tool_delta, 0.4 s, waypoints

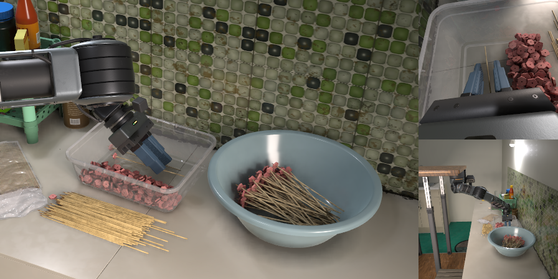R -70 762 1103, 70 66 -26, -36 2 -93, 24. Camera 794, 3 53 85, 100 -5 0

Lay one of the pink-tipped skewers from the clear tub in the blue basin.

R490500508500500499500
